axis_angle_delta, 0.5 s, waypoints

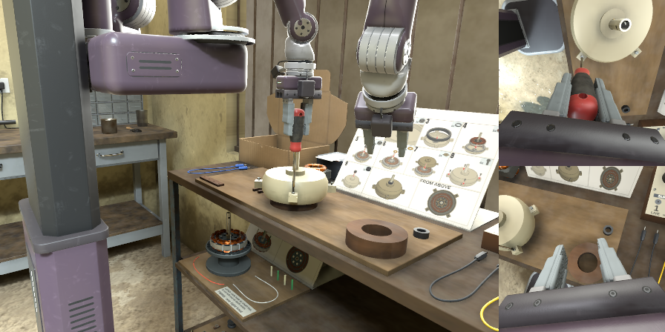R 388 -293 221, 58 28 -76, 45 -89 2, 46. L 355 -74 228, -1 0 -100, 96 -28 -1, 32. Base. Camera -242 -705 352, 57 78 -24, 81 -59 1

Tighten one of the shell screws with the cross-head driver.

right position: 0.0 0.0 0.0
left position: 0.0 -0.2 -0.4; rotation: -0.01 0.00 -1.00 55.9; gripper: 2.2
base: 0.0 0.0 0.0
